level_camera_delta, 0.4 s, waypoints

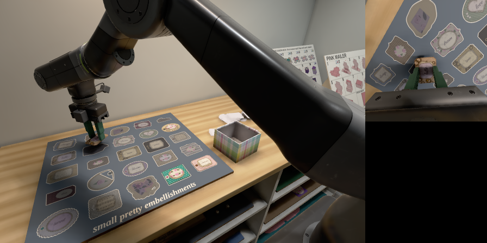R -308 343 515, 1 100 0, 95 -1 -31, 32. Base. Camera 403, -1 49 87, 100 1 0

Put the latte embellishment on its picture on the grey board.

R410517451501580501497 B500500500
